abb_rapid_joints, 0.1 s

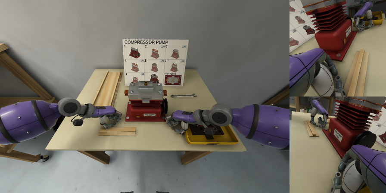R joints 87 69 -90 118 87 -29 -2, 390 -142 -3, -22 26 -94, 70 71 4, 11, tips 18 29 106, 18 65 108, 6 44 74, -10 40 66. L joints 77 66 -74 110 95 -38 -15, 416 158 -2, -23 -25 -94, -66 75 -3, 11, tips 19 -28 106, 18 -65 108, 7 -43 74, -10 -40 66. Torso joints 379. Base. Head 0 48. Camera 180 0 477, 67 0 -74, 0 -100 0
T_ROB_R: MoveAbsJ [86.9,69.2,-89.5,117.7,86.7,-28.8,-1.8], vmax, fine, tool0;
T_ROB_R: g_MoveTo 11.0;
T_ROB_R: Set_thumb [17.9,28.6,106.1];
T_ROB_R: Set_index [17.5,65.3,107.9];
T_ROB_R: Set_middle [6.5,43.8,73.9];
T_ROB_R: Set_ring [-9.9,40.4,66.1];
T_ROB_L: MoveAbsJ [77.2,66.4,-74.0,110.4,95.4,-37.9,-14.7], vmax, fine, tool0;
T_ROB_L: g_MoveTo 10.5;
T_ROB_L: Set_thumb [18.5,-28.5,106.5];
T_ROB_L: Set_index [17.6,-64.6,108.0];
T_ROB_L: Set_middle [6.7,-43.4,73.8];
T_ROB_L: Set_ring [-9.8,-40.5,65.5];
Set_torso [379.1];
Set_base [0.0,0.0,0.0];
Set_head [-0.1,47.9];

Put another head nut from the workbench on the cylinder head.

T_ROB_R: MoveAbsJ [86.9,69.0,-89.5,117.3,87.6,-28.9,-3.1], vmax, fine, tool0;
T_ROB_R: g_MoveTo 4.0;
T_ROB_R: Set_thumb [17.0,33.2,106.9];
T_ROB_R: Set_index [18.0,59.7,107.4];
T_ROB_R: Set_middle [6.4,43.8,73.7];
T_ROB_R: Set_ring [-9.9,40.5,65.9];
T_ROB_L: MoveAbsJ [76.8,66.3,-74.0,110.1,95.7,-37.4,-15.3], vmax, fine, tool0;
T_ROB_L: g_MoveTo 3.6;
T_ROB_L: Set_thumb [17.5,-33.3,106.6];
T_ROB_L: Set_index [18.6,-59.5,108.0];
T_ROB_L: Set_middle [6.7,-43.4,73.9];
T_ROB_L: Set_ring [-9.8,-40.7,65.8];
